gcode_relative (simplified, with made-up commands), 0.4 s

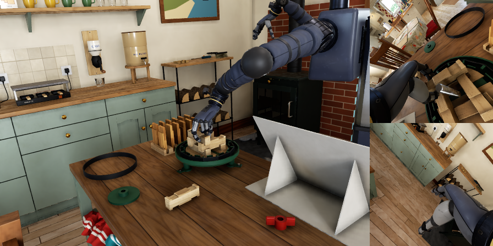R 530 -302 489, 0 0 -100, 100 0 0, 96, tips 15 -12 123, 21 106 124, 4 106 125, -13 107 122, -28 104 102. L 397 485 139, -2 2 -100, -27 -96 -2, 39, tips 15 -20 124, 23 -74 126, 7 -74 126, -10 -41 59, -22 -40 54. Base. Camera -306 1356 560, 64 -70 -30, -75 -66 -7

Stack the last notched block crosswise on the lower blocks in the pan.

T2 G91 G1 X-0.9 Y1.7 Z21.8 A0.0 B0.0 C1.0 S41.1
T2 M100 (middle) 0.0 -1.6 0.0
T2 M100 (ring) -0.9 0.6 3.4
T2 M100 (little) -0.3 -0.2 3.7
